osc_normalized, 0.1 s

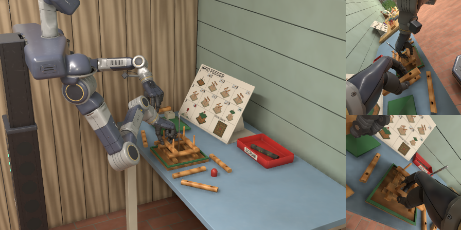R 487 -53 75, 8 -4 -100, 100 2 8, 17, tips 16 30 125, 24 61 125, 6 61 125, -10 43 56, -22 42 51. L 488 117 156, 1 -10 -100, -16 98 -10, 17, tips 16 -29 124, 24 -61 125, 7 -61 126, -10 -43 56, -22 -42 51. Base. Camera -254 -1771 1021, 38 84 -40, 91 -41 1

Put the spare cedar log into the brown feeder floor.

[-0.001, 0.000, -0.017, 0.000, 0.000, 0.000, 0.96, 0.000, 0.000, 0.000, 0.000, 0.000, 0.000, 0.000, 0.000, 0.000, 0.000, 0.000, 0.000, 0.000, 0.000, 0.000, 0.000, 0.000, 0.000, 0.000, 0.000, 0.000, 0.96, 0.000, 0.000, 0.000, 0.000, 0.000, 0.000, 0.000, 0.000, 0.000, 0.000, 0.000, 0.000, 0.000, 0.000, 0.000, 0.000, 0.000, 0.000]
